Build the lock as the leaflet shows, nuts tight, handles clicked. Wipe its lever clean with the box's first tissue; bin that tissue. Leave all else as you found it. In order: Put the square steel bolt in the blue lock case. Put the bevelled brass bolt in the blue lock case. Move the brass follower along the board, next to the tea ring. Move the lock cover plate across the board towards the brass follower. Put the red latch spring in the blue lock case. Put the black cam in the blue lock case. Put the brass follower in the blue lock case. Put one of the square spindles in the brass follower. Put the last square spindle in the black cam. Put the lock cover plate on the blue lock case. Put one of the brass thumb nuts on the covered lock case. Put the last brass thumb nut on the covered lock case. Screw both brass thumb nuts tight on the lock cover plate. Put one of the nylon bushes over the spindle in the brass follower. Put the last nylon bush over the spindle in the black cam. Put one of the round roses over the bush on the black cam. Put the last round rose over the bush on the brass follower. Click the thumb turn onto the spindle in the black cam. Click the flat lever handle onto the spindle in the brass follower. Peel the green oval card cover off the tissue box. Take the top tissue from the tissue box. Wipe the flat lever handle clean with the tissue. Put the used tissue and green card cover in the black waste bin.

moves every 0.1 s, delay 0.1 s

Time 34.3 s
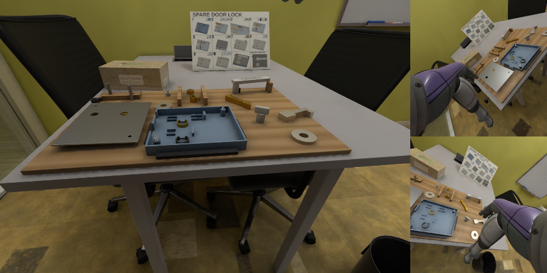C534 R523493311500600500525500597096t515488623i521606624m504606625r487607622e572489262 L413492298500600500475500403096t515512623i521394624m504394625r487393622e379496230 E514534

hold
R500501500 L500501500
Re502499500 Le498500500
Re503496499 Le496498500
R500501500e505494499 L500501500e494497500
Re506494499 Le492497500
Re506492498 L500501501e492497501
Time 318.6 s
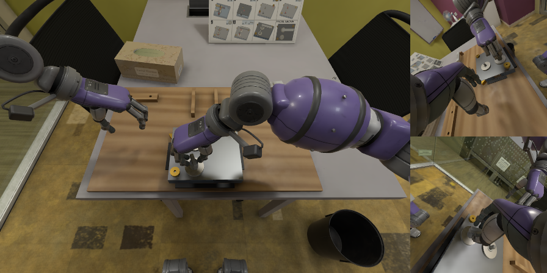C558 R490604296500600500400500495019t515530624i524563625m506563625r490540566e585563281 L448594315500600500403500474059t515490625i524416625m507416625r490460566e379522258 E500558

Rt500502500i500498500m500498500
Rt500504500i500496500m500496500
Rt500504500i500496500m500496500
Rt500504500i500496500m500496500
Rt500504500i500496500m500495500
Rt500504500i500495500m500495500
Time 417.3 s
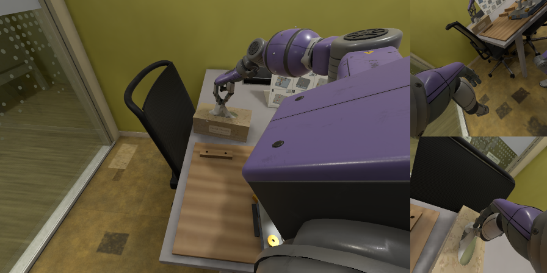C542 R515594406498600501409498541000t516544622i523556625m506554624r490543556e568530332 L400599229500600500471500404059t515490625i524416625m507416625r490460566e412528141 E442542

R501480499i498491497
R501480500499500499500
R501481500
R500480500
R501480500500500499500
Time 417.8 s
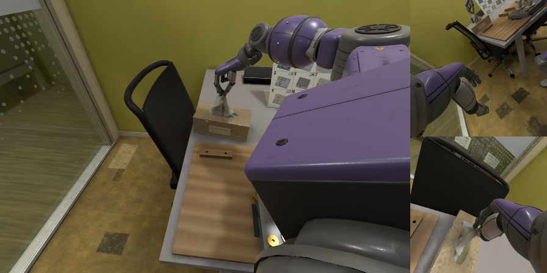C542 R516584405499600500409499541000t516544622i523556625m505553623r490543556e569528332 L400599229500600500471500404059t515490625i524416625m507416625r490460566e412528141 E442542

R501483500
R501487500
R501493500
R500497500
hold
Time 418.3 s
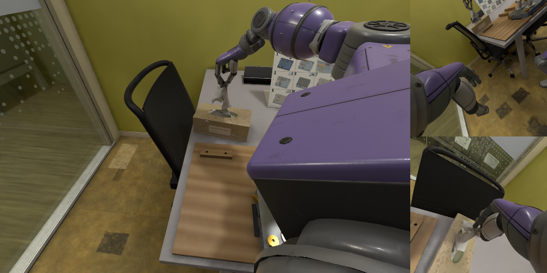C542 R516576405500600501409500541000t516544622i523556625m505553623r490543556e570527331 L400599229500600500471500404059t515490625i524416625m507416625r490460566e412528141 E442542

hold
hold
hold
hold
hold
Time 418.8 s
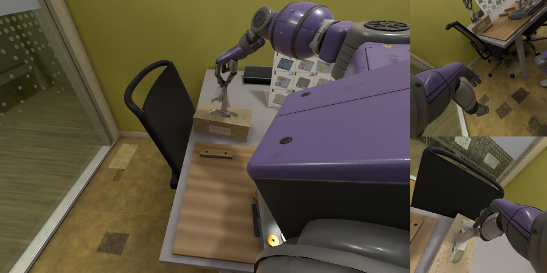C542 R516576405500600500409500541000t516544622i523556625m505553623r490543556e570527331 L400599229500600500471500404059t515490625i524416625m507416625r490460566e412528141 E442542

hold
hold
hold
hold
hold
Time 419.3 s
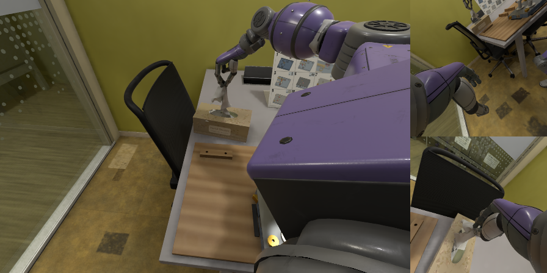C542 R516576405500600500409500541000t516544622i523556625m505553623r490543556e570527331 L400599229500600500471500404059t515490625i524416625m507416625r490460566e412528141 E442542

hold
hold
hold
hold
hold
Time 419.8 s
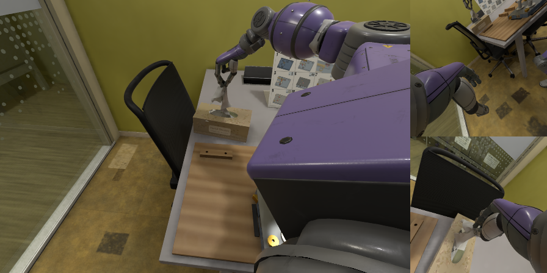C542 R516576405500600500409500541000t516544622i523556625m505553623r490543556e570527331 L400599229500600500471500404059t515490625i524416625m507416625r490460566e412528141 E442542

hold
hold
hold
hold
hold
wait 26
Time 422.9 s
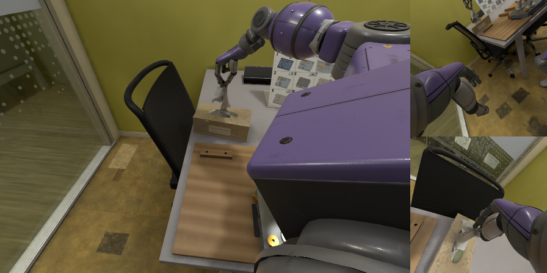C542 R516576405500600500409500541000t516544622i523556625m505553623r490543556e570527331 L400599229500600500471500404059t515490625i524416625m507416625r490460566e412528141 E442542

hold
hold
hold
hold
hold
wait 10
